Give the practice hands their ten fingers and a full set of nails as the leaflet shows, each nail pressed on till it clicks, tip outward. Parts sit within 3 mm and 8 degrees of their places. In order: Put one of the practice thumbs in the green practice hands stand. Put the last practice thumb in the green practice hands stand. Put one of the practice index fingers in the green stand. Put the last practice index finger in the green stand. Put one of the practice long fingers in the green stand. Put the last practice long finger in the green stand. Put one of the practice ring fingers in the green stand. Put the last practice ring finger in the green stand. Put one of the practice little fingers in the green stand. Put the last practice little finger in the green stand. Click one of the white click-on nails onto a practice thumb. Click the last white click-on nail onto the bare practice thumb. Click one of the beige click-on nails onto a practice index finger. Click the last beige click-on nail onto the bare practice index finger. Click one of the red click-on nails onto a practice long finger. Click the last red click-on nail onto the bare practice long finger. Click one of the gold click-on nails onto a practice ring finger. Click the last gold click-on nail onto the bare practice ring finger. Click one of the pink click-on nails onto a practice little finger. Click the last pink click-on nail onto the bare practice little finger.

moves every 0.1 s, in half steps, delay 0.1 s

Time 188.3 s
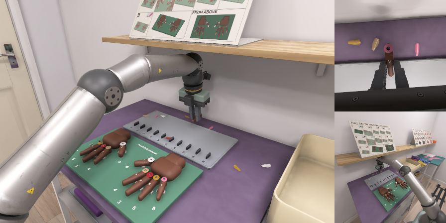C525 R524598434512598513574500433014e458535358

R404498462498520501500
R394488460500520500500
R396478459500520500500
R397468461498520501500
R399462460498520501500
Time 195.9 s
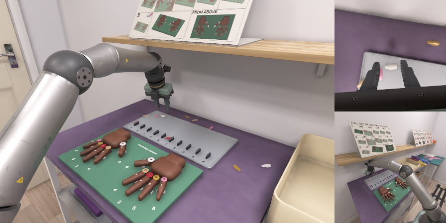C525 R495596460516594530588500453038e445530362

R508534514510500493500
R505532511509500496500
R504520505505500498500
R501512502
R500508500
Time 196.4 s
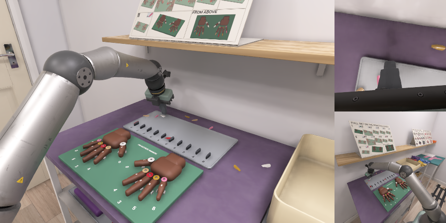C525 R497603462519591536588500453000e445530362

hold
hold
R497500493
R491500484
R489500481
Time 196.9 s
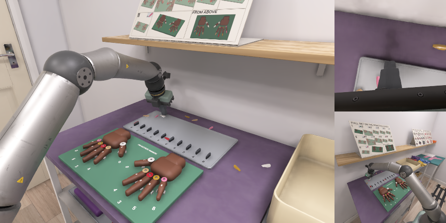C525 R496603461519591536588500453000e445529361

R490500483
R492500482
R492500482
R490500483
R491500484
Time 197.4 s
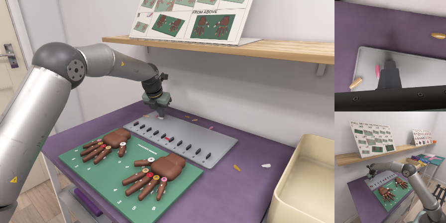C525 R493603455519591536588500453000e443524357

R490500483
R491500484
R496500491
hold
R501498502
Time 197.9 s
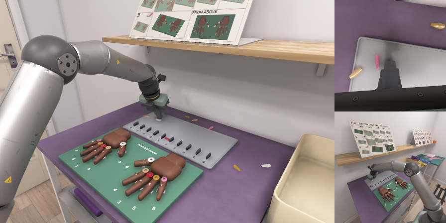C525 R492603452519591536588500453000e441522355

R502494504
hold
hold
hold
R497484493
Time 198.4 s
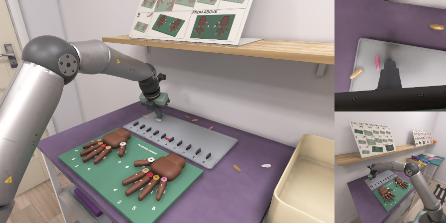C525 R492602453519591536588500453000e441522355

R494470487496500502500
R494476487474494512500
R495490489453488521534
R497498488451488522500
R495500489463490519500
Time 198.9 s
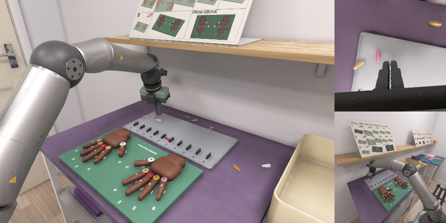C525 R490597449506599511591499459034e446531363

R498502495475494513500
R499502498
hold
hold
hold
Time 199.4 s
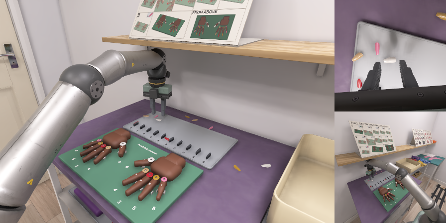C525 R490598449500600500592500462034e448539368

hold
R498514501500498500500
R497528499
R500530500
R502522499
R500514500
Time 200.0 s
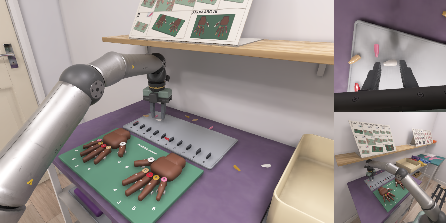C525 R490603449500600500593500463034e449539368

R500506500
hold
R500500500500500500497
R500500500500500500496
hold
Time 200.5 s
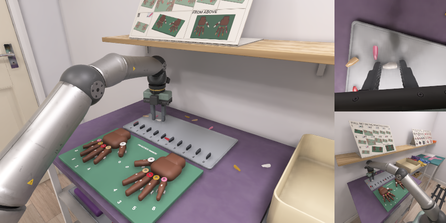C525 R490604449500600500593500463030e449539368

R500500500500500500497
hold
R500500500500500500497
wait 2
R500496500500500500496
R500478500500500500508
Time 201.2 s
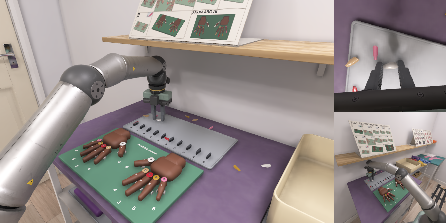C525 R490604449500600500593500463027e449539368

R499460492500498500500
R490468454500492500500
R481486414499484498500
R476494393499480498500
R473490383499478498500
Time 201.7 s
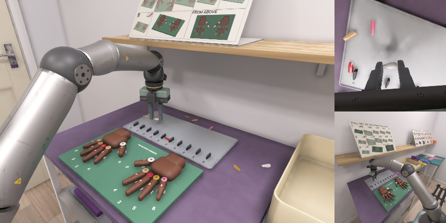C525 R486598429502600500597499475027e444523354

R474482374499478498500
R470482371499478498500
R470488371497476499500
R472488370497476499500
R472490370497476499500
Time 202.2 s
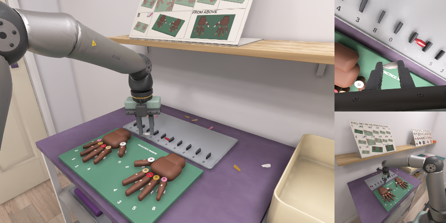C525 R479594397504600501600496495027e430504326

R473490376497478499500
R477492390497480499500
R483506424498486501500
R491520456498492501500
R496516482
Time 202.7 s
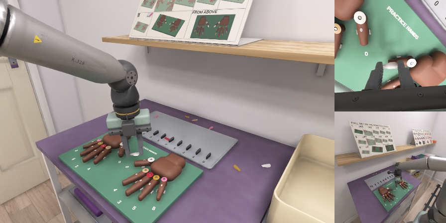C525 R474595372505600501599495511027e417499310

R499504494
hold
hold
R501508502497502499500
R501514502496504500500
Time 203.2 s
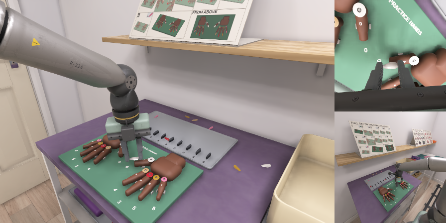C525 R474596372505600500599495510027e417499310

R500512500
R500506500
hold
R500502500500500500515
R500500500500500500504
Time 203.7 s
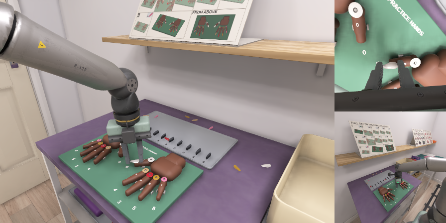C525 R474598372505600498599495509042e418499311

R500500500500500500497
hold
R500500500500500500497
R500498500
R498496501500500500497
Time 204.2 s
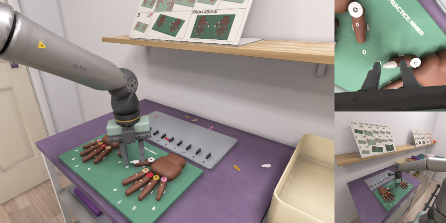C525 R474598372505600498599495509036e418499311

R488496499
R481498497
R486500498
R494504501
R498506501
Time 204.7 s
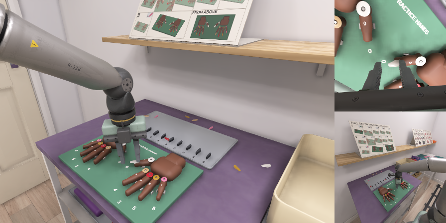C525 R471598371505600498599495509033e416499310

R500504500500500500503
R500504500
R500502500500500500497
R500496500
R500490500
